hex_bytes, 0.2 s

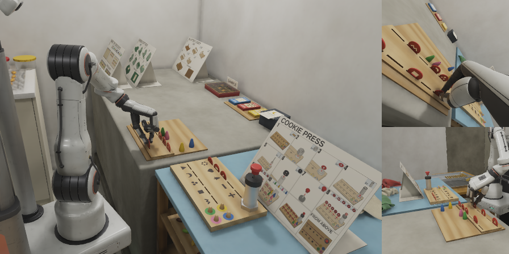R -153 647 1188, 20 94 -29, 93 -10 34, 0, tips 21 57 177, 23 76 179, 9 61 101, -14 57 90, -30 56 82. Base. Camera 1520, 2 44 90, 100 -6 0

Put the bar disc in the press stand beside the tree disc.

7DC80A791800800800FFF8008008008008008008008077D28018027DD80380C7DD800800800
